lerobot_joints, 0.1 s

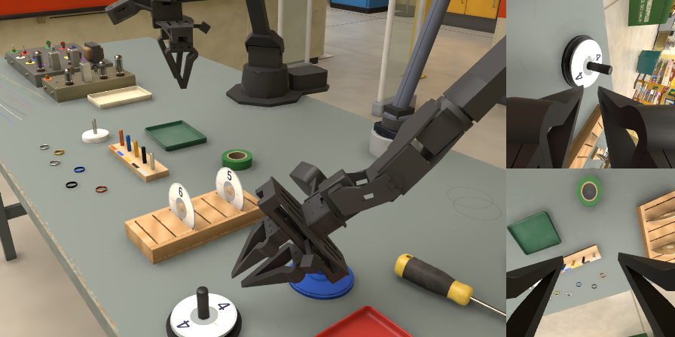R joints 44 32 50 -1 98 54, 428 -119 189, 2 0 -100, 17 99 0, 66. L joints 21 11 128 -15 -11 -75, 496 294 59, 71 -32 -62, 58 -22 78, 17. Camera 708 737 444, -40 -80 -44, -89 45 0
{"right_j1.pos": 43.9, "right_j2.pos": 32.1, "right_j3.pos": 49.8, "right_j4.pos": -0.6, "right_j5.pos": 97.5, "right_j6.pos": 53.5, "right_grip.pos": 100, "left_j1.pos": 20.7, "left_j2.pos": 10.6, "left_j3.pos": 128.3, "left_j4.pos": -15.2, "left_j5.pos": -10.9, "left_j6.pos": -74.9, "left_grip.pos": 26}

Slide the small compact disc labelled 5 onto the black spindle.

{"right_j1.pos": 43.9, "right_j2.pos": 32.1, "right_j3.pos": 49.8, "right_j4.pos": -0.6, "right_j5.pos": 97.5, "right_j6.pos": 53.5, "right_grip.pos": 100, "left_j1.pos": 23.3, "left_j2.pos": 6.6, "left_j3.pos": 125.3, "left_j4.pos": -16.6, "left_j5.pos": -0.3, "left_j6.pos": -64.9, "left_grip.pos": 26}
